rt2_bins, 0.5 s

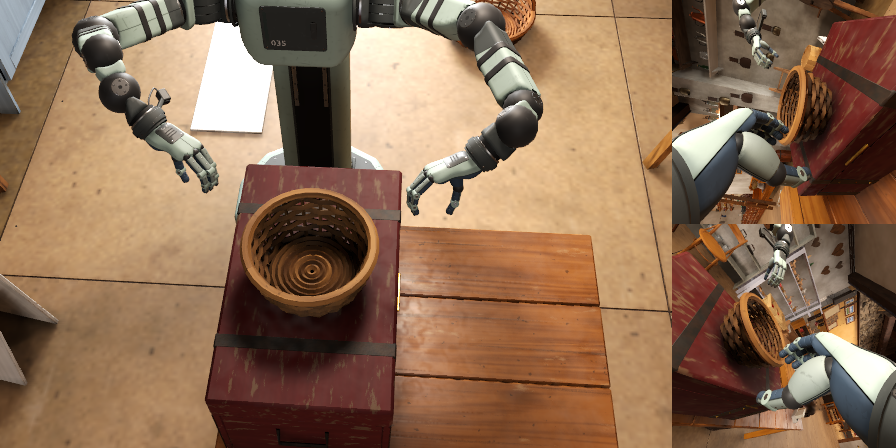R 611 -114 425, 33 23 -92, 37 86 35, 55, tips 12 5 104, 18 72 106, 3 73 105, -10 74 102. L 634 303 408, 44 -19 -88, -9 96 -26, 55, tips 13 -5 104, 17 -73 105, 3 -72 105, -10 -73 102. Camera 1429 223 1521, -56 -6 -83, -8 100 -2

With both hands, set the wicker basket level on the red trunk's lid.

1 128 128 128 128 128 128 83 128 128 128 128 128 128 128 128 128 128 128 128 128 128 128 128 128 128 81 128 128 128 128 128 128 128 128 128 128 128 128
